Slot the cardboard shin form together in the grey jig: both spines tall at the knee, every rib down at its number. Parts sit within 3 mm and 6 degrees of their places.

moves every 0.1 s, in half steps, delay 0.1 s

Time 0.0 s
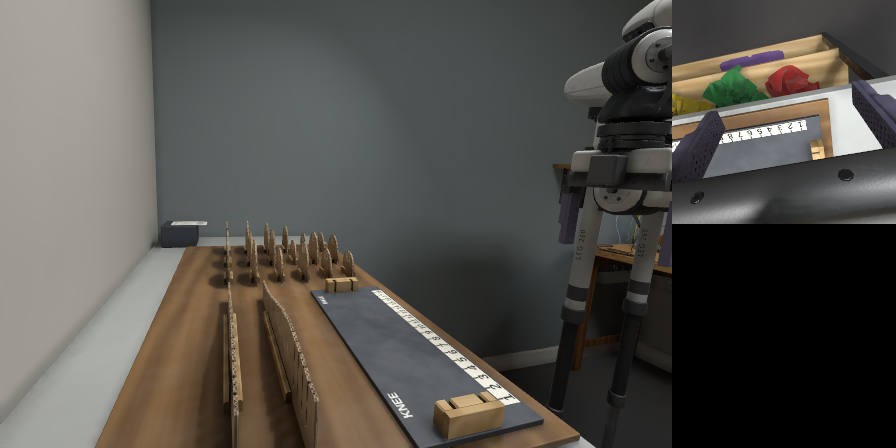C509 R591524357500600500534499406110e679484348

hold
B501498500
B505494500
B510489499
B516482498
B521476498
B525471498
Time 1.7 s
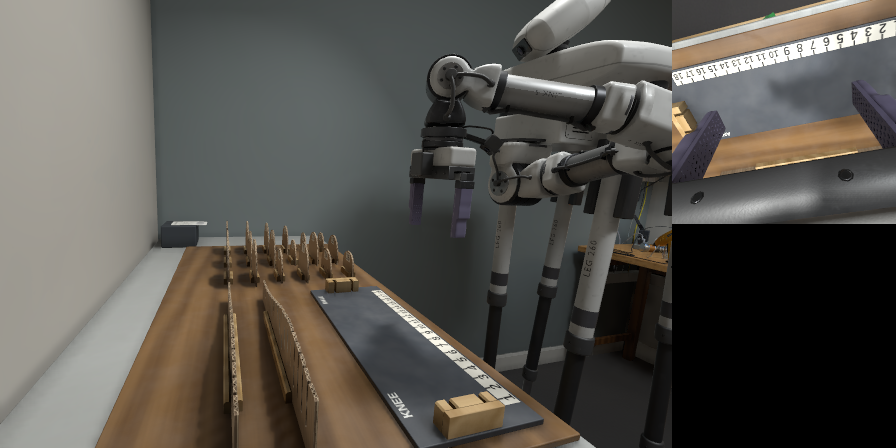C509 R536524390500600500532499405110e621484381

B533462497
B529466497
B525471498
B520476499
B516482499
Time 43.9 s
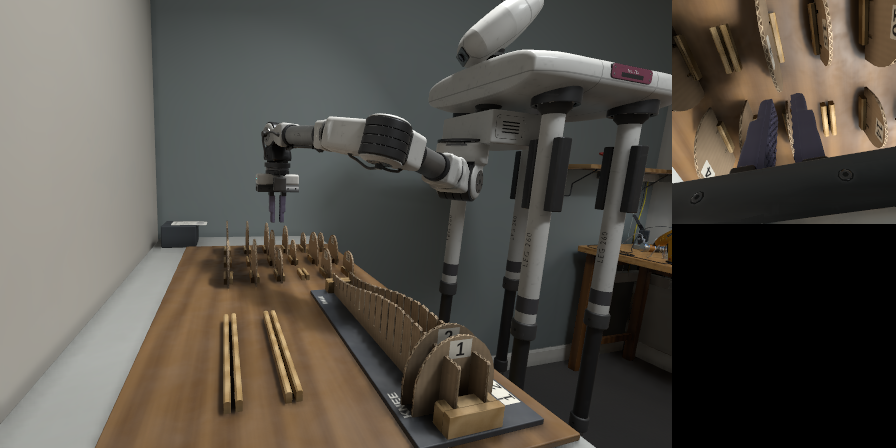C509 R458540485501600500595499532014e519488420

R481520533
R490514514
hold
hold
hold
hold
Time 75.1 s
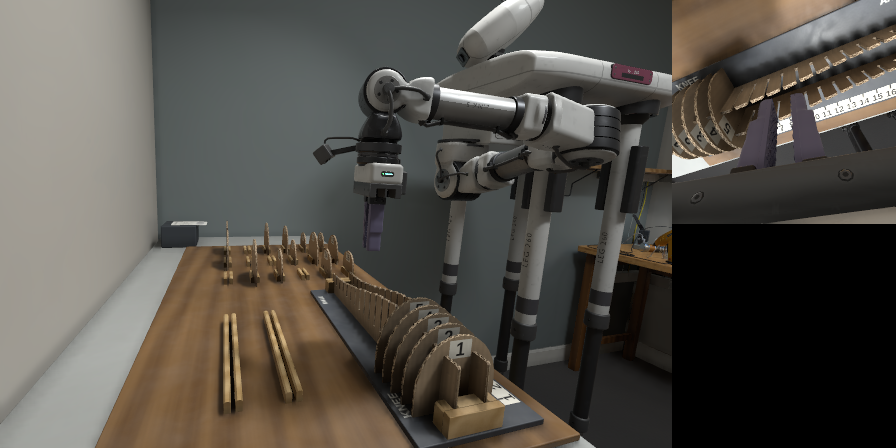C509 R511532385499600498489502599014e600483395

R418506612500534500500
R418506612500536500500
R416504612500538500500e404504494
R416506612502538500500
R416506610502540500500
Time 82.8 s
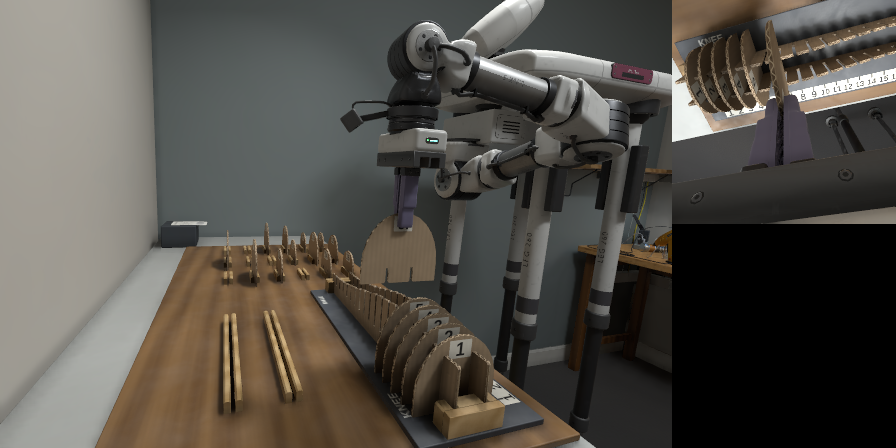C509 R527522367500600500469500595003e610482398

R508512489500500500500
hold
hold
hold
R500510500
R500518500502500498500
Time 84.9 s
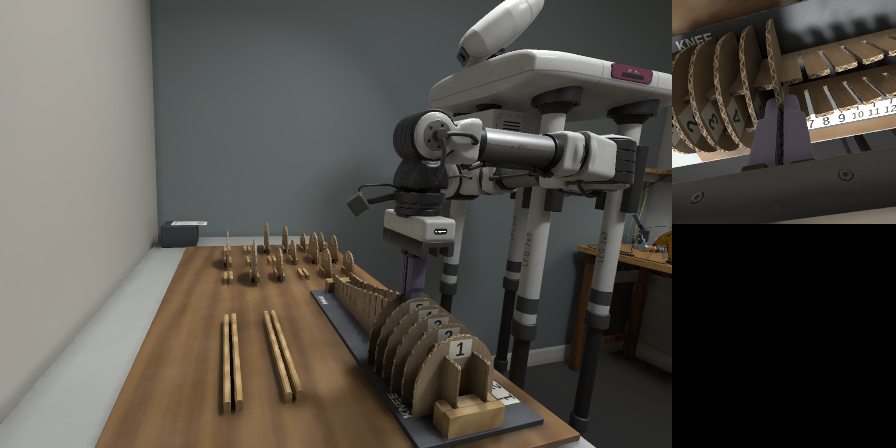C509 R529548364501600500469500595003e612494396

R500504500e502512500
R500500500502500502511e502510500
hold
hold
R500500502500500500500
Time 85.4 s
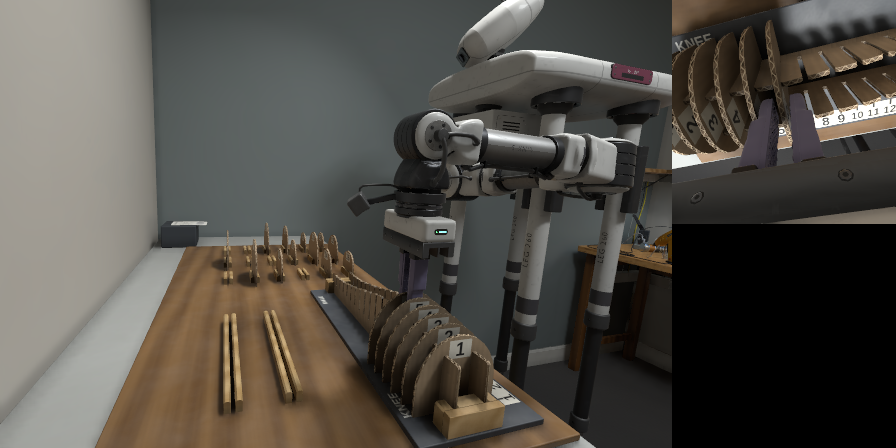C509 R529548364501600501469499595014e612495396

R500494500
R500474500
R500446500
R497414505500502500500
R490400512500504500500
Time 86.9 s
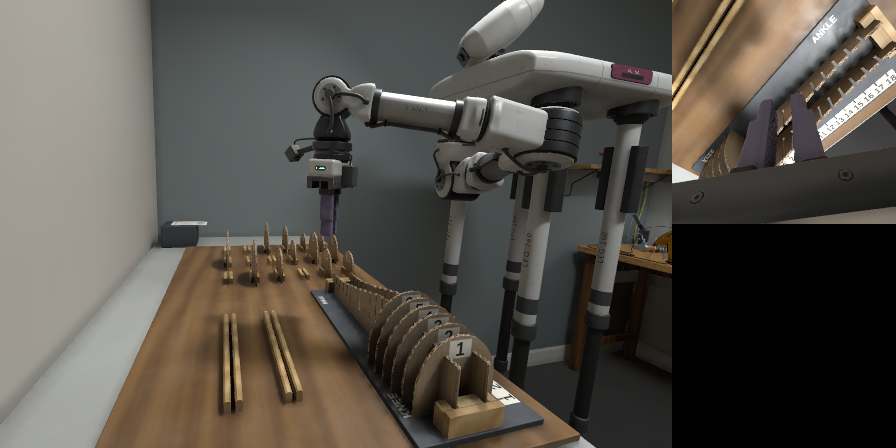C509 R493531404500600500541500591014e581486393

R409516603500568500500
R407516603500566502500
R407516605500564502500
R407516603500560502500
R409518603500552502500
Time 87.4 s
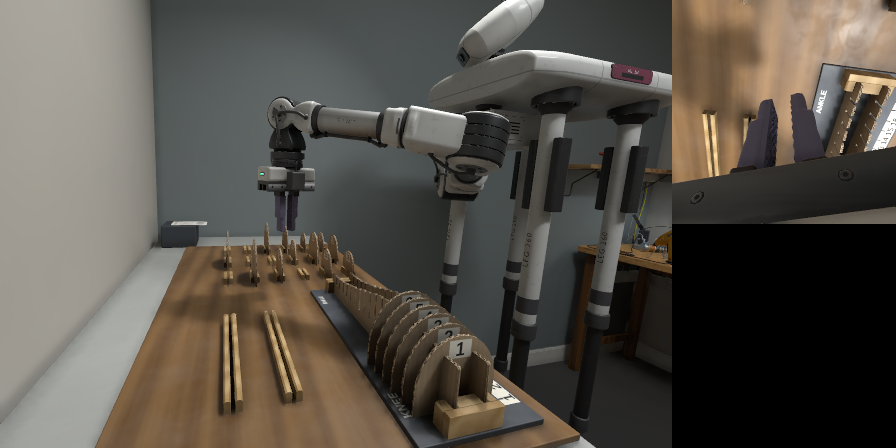C509 R470535430501600500584500555014e553488398

R414518598500544502500
R426520584500532502500
R441522566500522502500
R460524543
R478520526500504500500
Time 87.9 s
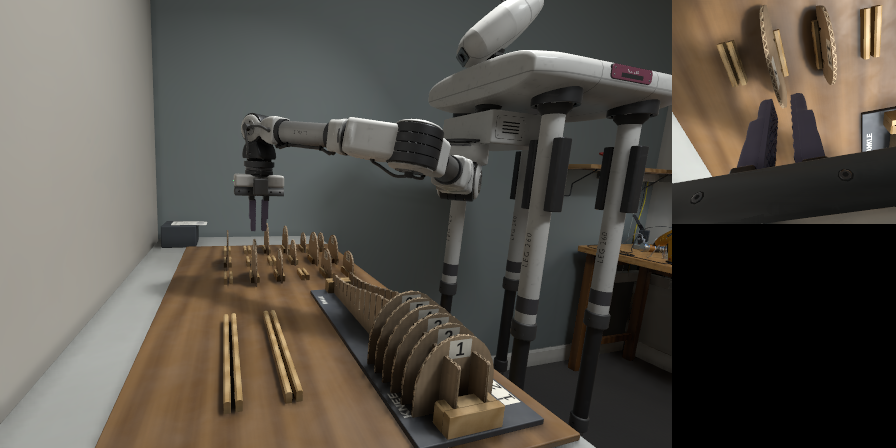C509 R453541450500600500595500531014e533491408

R490514512
hold
hold
hold
hold
R502514500
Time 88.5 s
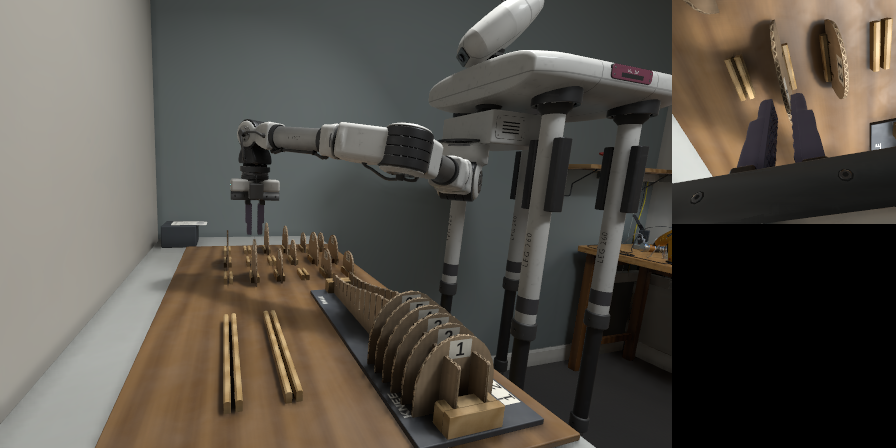C509 R452542451500600500595500531014e531492409

R502530500
R502538500
R500534500e501524496
R500524500
R500516500500500500486
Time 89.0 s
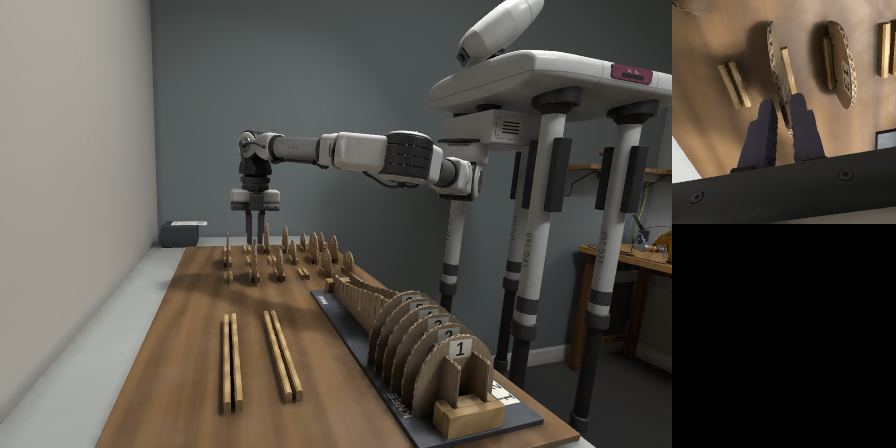C509 R452550451500600500595500531014e531496408

hold
hold
hold
hold
hold
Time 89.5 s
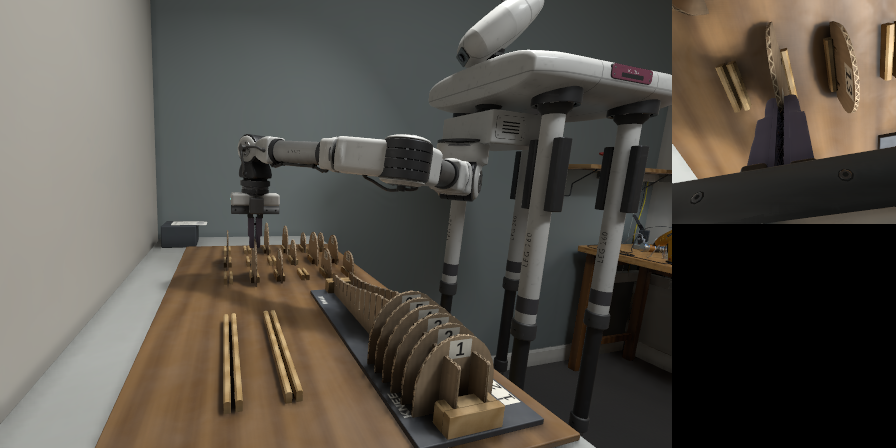C509 R452551451500600500595500531003e531497408

R500496500
R500474500
R502448498500498500500
R512426486500494500500
R527420467500490500500
R554438441500478500500
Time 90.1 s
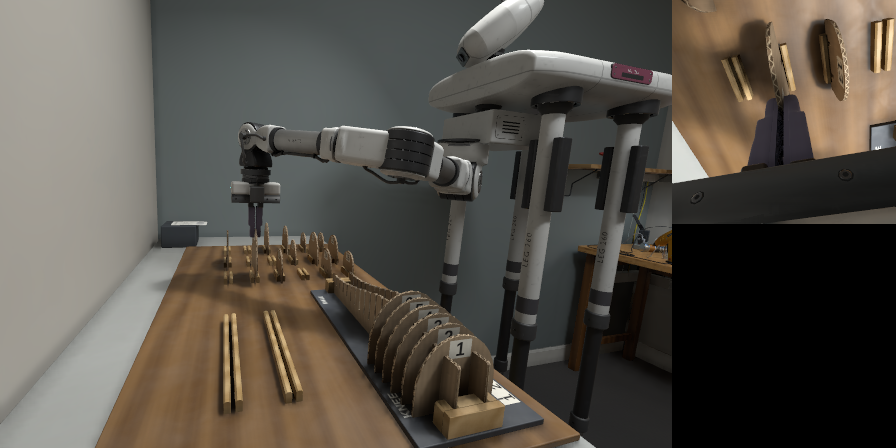C509 R453540449500600500594500533003e534490407

R575464420500464500500
R588480404502452500500
R594482399502444500500
R596482398500438498500
R594482399500434498500
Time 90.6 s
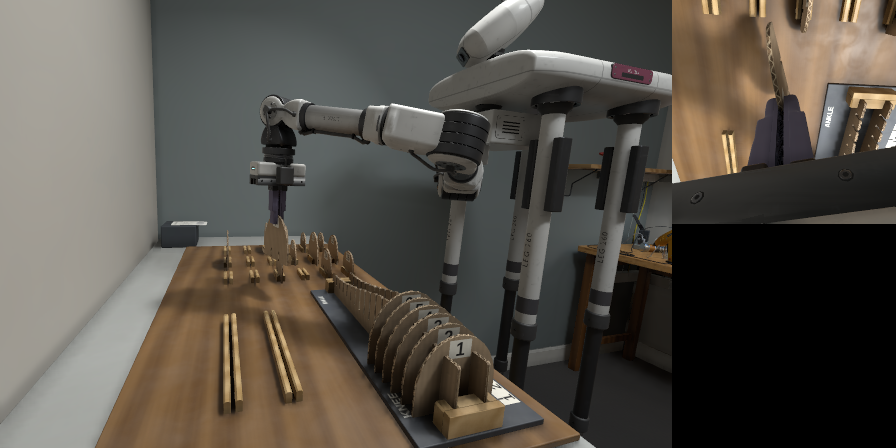C509 R473531428499600500576500565003e560486396

R594484399500430498500
R593482397500428498500
R593482397500428498500e607494496
R594482399500430500500
R594484399500434500500
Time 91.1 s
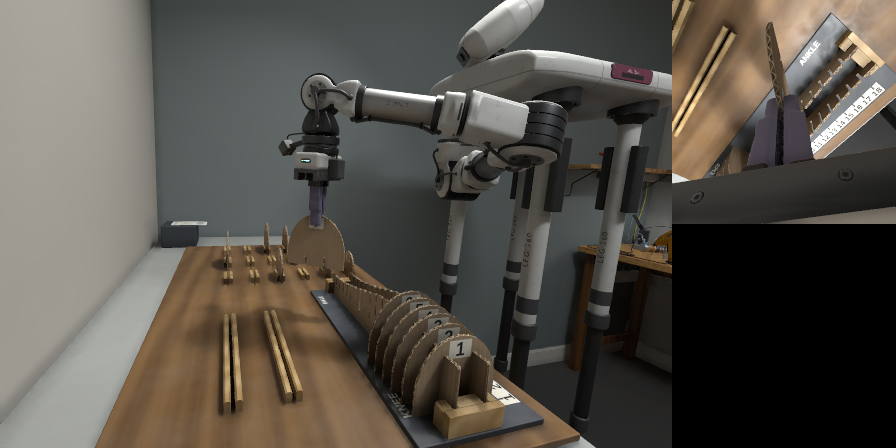C509 R496527403500600500525500597003e588484394

R594482399500438500500
R592482399500444498500
R588486404500452498500
R576492418500464498500
R563500434500476500500
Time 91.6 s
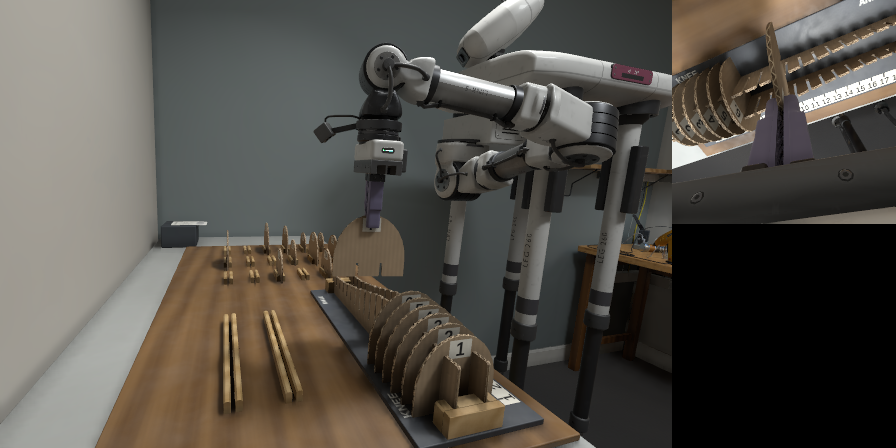C509 R519523378500600500476500597003e607482397

R542508455498488500500
R524514472
R510512486
hold
hold
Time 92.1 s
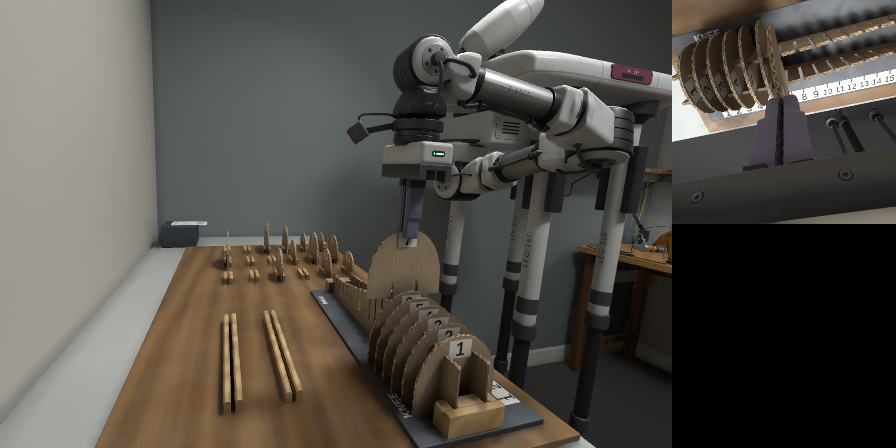C509 R527525369500600500469500595003e611484398

hold
R498494502
R498490502502500500500
R500490502
R500496500
hold
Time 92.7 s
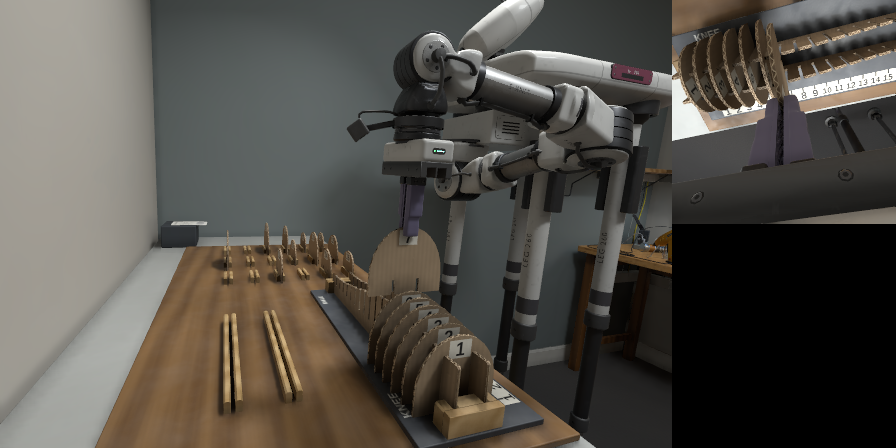C509 R527523370500600501469499595003e611483398

hold
R500502500
R498506500500500502500
R498510500
R498512500500498502500
R500514500
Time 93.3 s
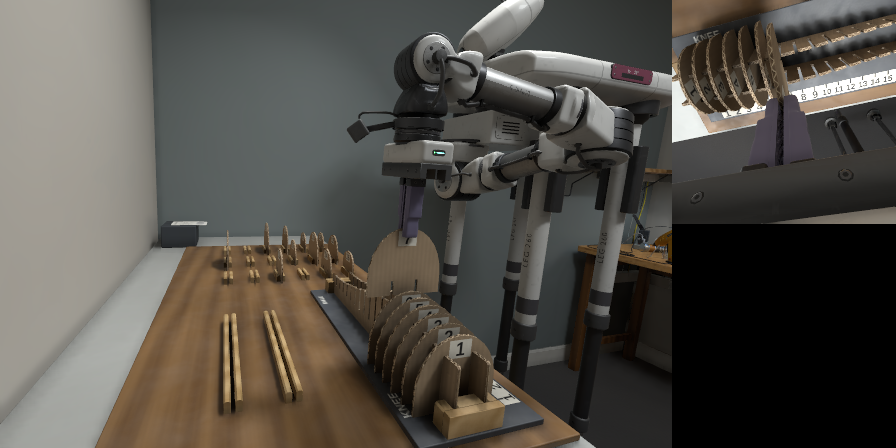C509 R527525370499600501469499595003e611484398

R500514500
R500512500
R500512500
R500512500
R502514500
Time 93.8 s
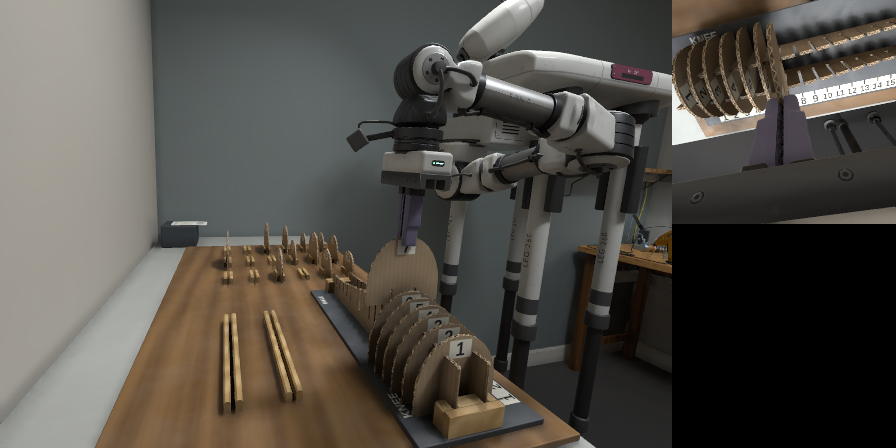C509 R527528369499600500468499595003e612485398

R500514500
R500516500
R498516500
R500516500
hold
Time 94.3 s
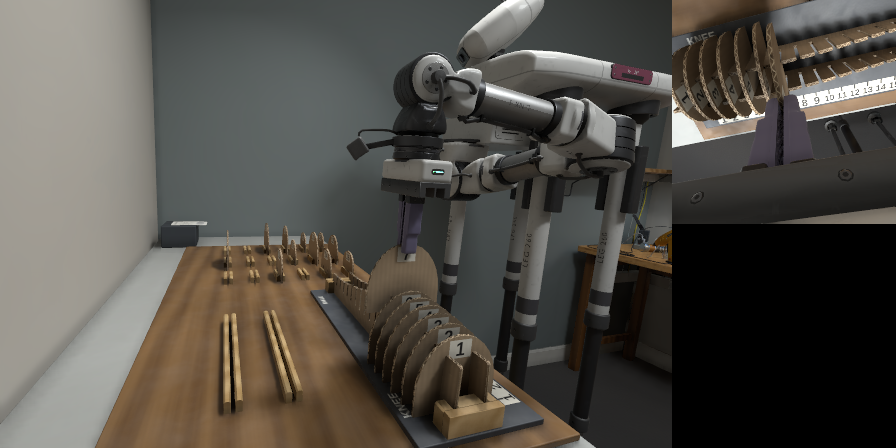C509 R527531369499600501468499595003e612487397

hold
hold
R498526500
R498546500
R498562500
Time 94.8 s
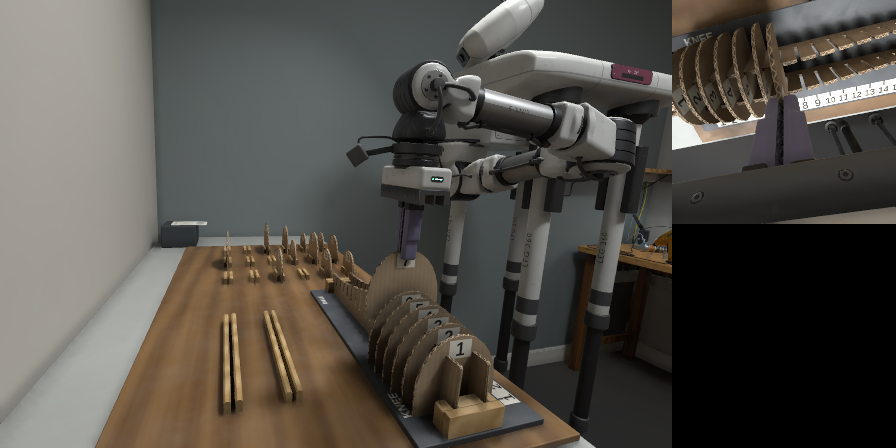C509 R527535369499600500468499595003e612489397

R500560500
R500556500
R500546500
R500536500
R500528500
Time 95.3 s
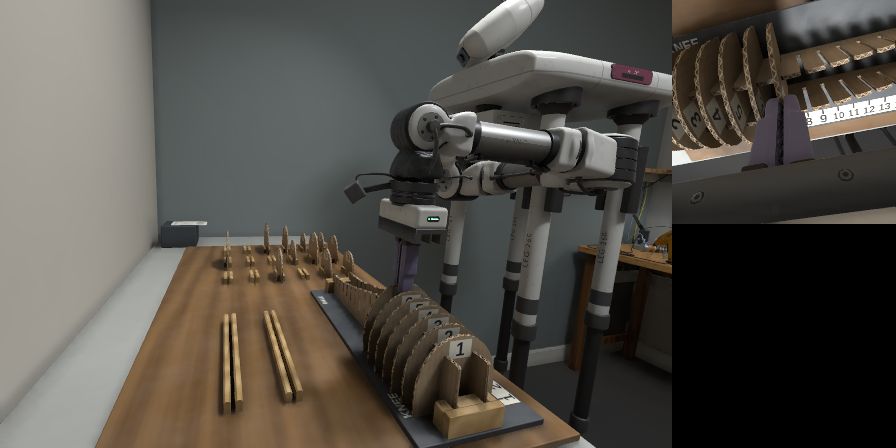C509 R527546369499600501468499595003e613494397

hold
hold
R498506500
R498502500500500500511
R498500500
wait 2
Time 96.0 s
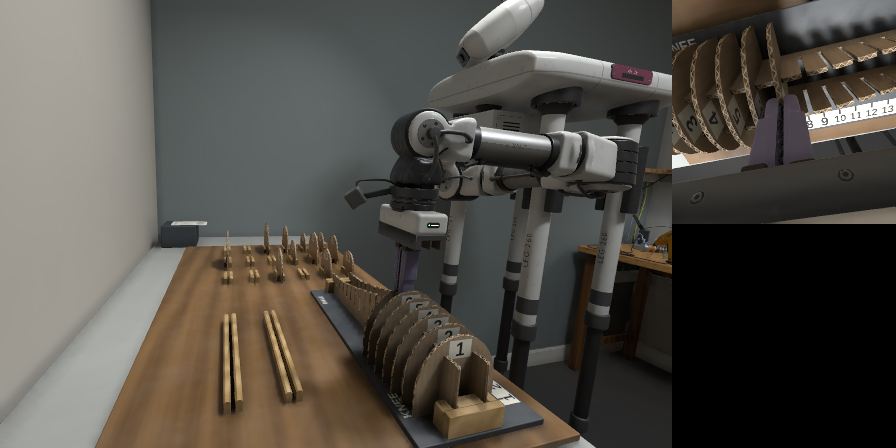C509 R527547369499600500468499595003e613495397

hold
hold
R500496500
R500474500
R500446502
R495418507500502500500
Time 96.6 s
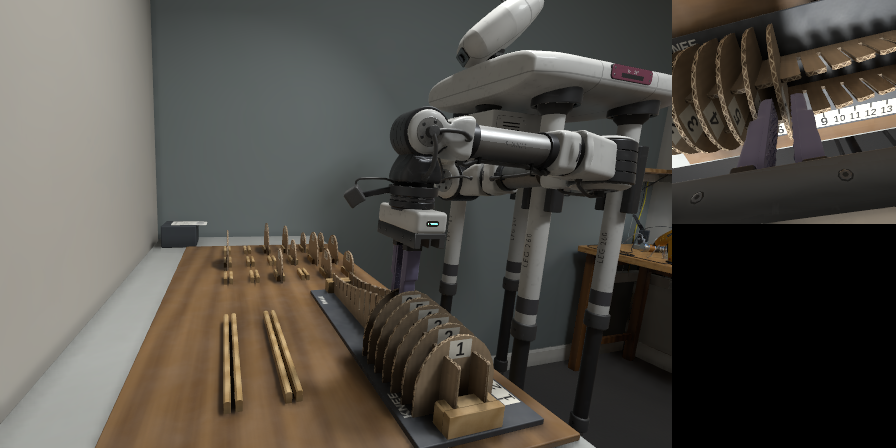C509 R527544369498600500468499595014e613492397

R484408517500504500500
R461430538500512500500
R441466564500518498500
R422496587500528498500
R410508599500534500500e431504482
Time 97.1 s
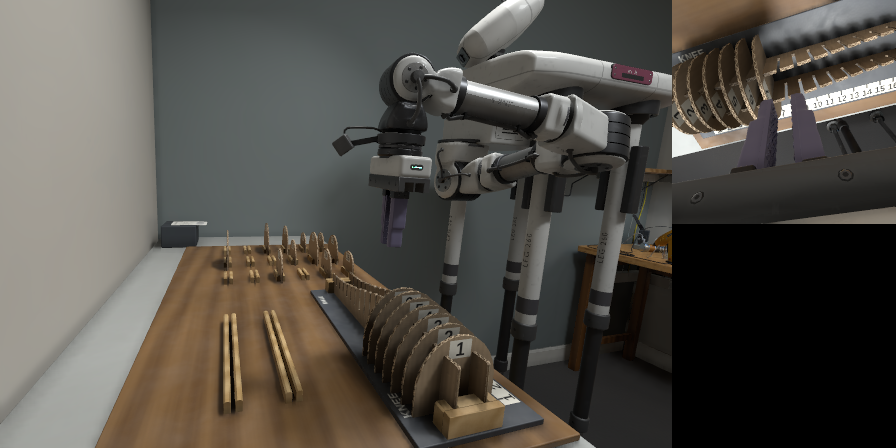C509 R518528379499600500477500597014e604484396

R405512604500540502500e416508482
R405512604502544500500e407506486
R405510604500548500500e399504491
R405512606500550500500
R405512606500552502500
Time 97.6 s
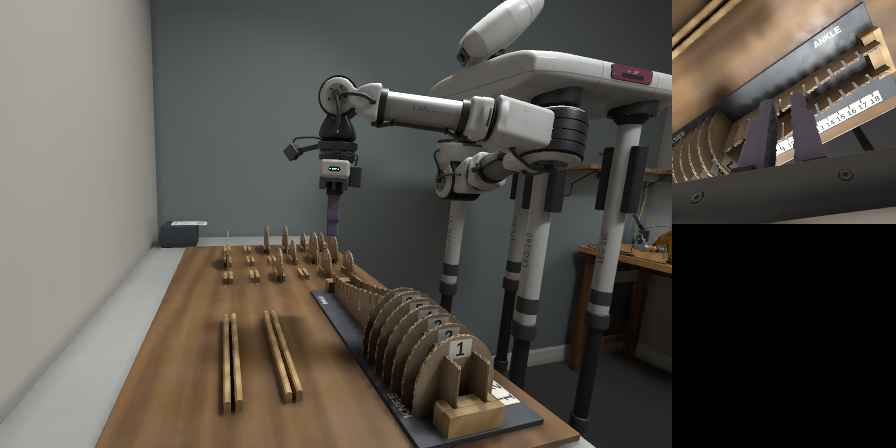C509 R495531404499600500514500599014e581485393

R405512604500554500500
R405510604500554500500
R405512604500554500500
R405512604500554502500
R405512604500554502500
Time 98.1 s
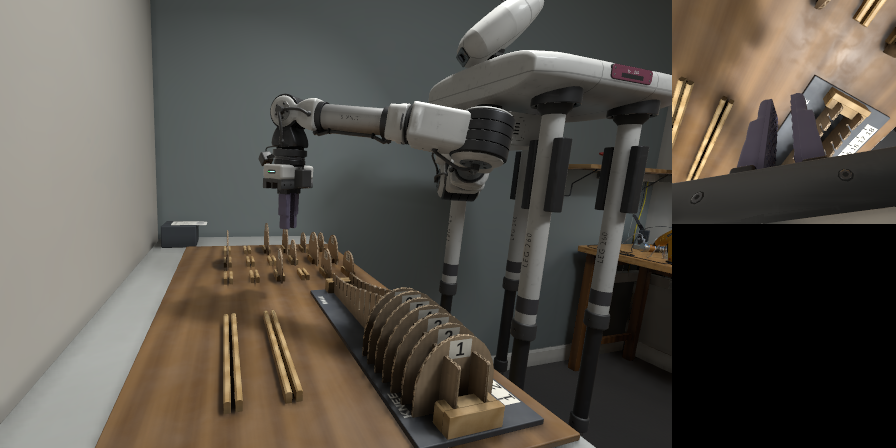C509 R471534431500600501557499582014e551487399

R405510604500552500500
R407510603500548500500
R406512601500544500500
R404512602500542502500
R406512601498538502500
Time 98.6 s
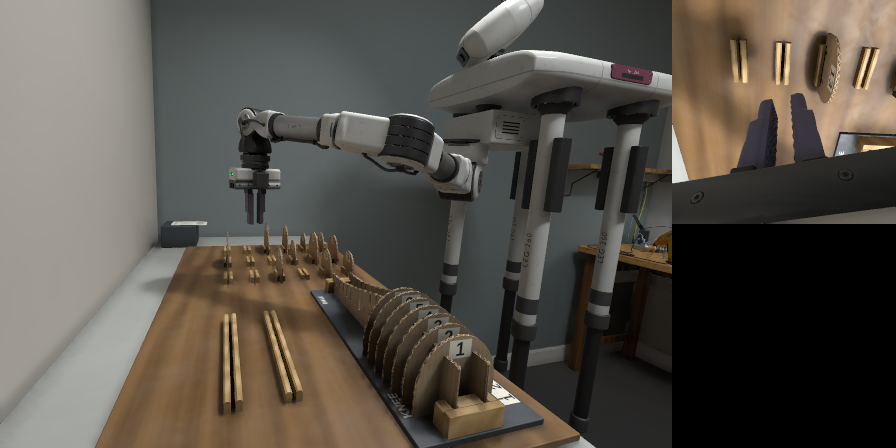C509 R447537456501600501586499551014e523489416

R412514596498532502500
R424516582500522502500
R437520564500514502500
R458522541
R473520524
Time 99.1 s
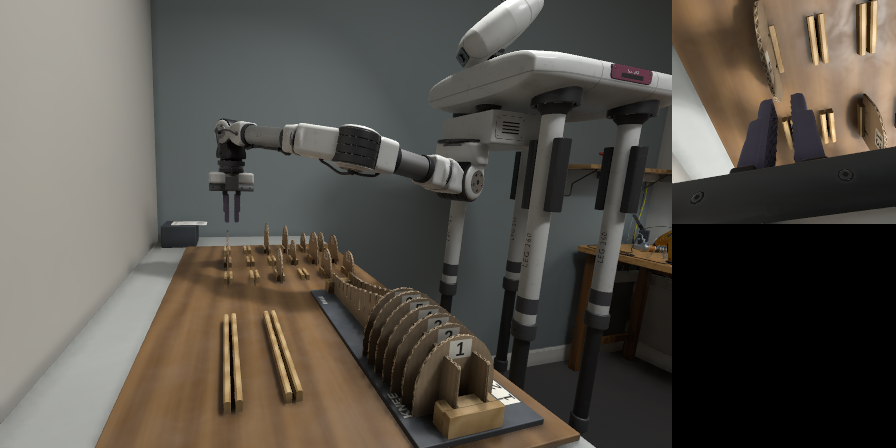C509 R428541477501600500595499531014e506491436

R487512510500500500500
hold
R500500500
hold
hold
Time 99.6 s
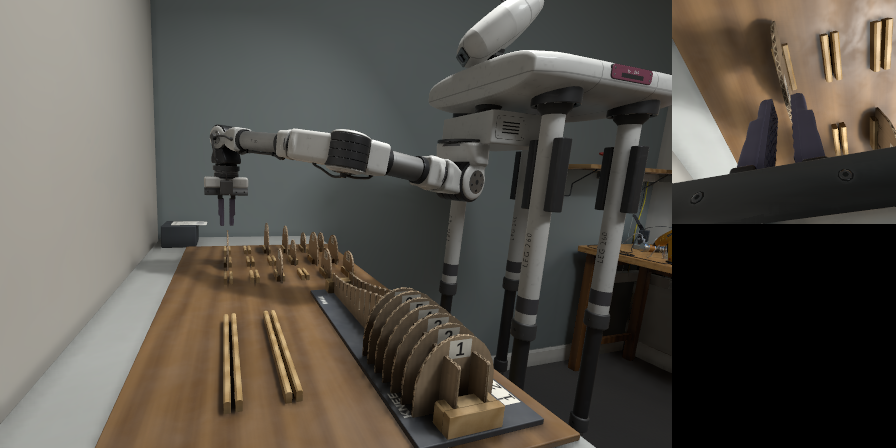C509 R426543480501600500595499531014e505492438

R502516500500500502500
R504532499
R504540497
R500534500
R500524500
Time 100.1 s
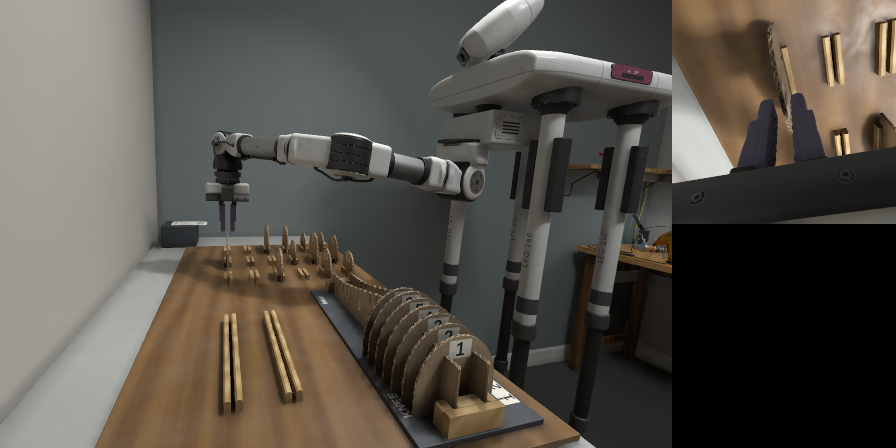C509 R426549479500600500595500531014e506495437

R500514500500500500486
R500506498
hold
hold
hold
